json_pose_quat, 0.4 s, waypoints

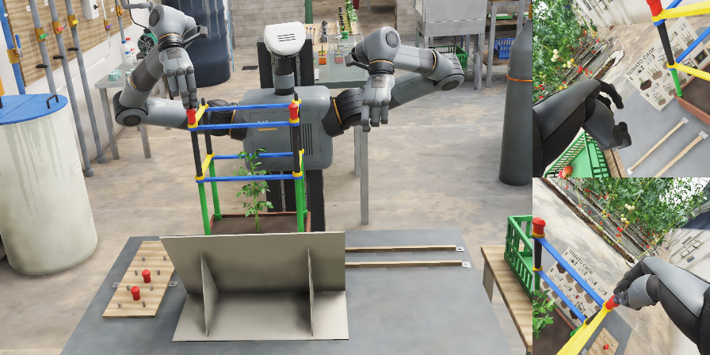R 510 -192 516, 11 9 -99, 95 28 13, 0, tips 17 41 124, 24 53 125, 6 51 125, -13 40 67. L 439 248 400, 0 1 -100, -98 18 0, 14, tips 17 -25 107, 26 -68 109, 6 -43 75, -13 -40 67. Base. Camera 1858 151 910, -91 -12 -40, -9 99 -8
{"right": {"position": [0.510, -0.192, 0.516], "rotation": [0.017, 0.595, 0.800, 0.072], "gripper": 0.000, "thumb": [0.017, 0.041, 0.124], "index": [0.024, 0.053, 0.125], "middle": [0.006, 0.051, 0.125], "ring": [-0.013, 0.040, 0.067]}, "left": {"position": [0.439, 0.248, 0.400], "rotation": [0.003, -0.640, 0.768, 0.002], "gripper": 0.014, "thumb": [0.017, -0.025, 0.107], "index": [0.026, -0.068, 0.109], "middle": [0.006, -0.043, 0.075], "ring": [-0.013, -0.040, 0.067]}, "base": [0.000, 0.000, 0.000]}

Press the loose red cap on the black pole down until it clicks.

{"right": {"position": [0.510, -0.192, 0.514], "thumb": [0.019, 0.059, 0.118], "index": [0.023, 0.048, 0.122], "middle": [0.006, 0.043, 0.121], "ring": [-0.013, 0.040, 0.062]}, "left": {"middle": [0.006, -0.043, 0.074]}}
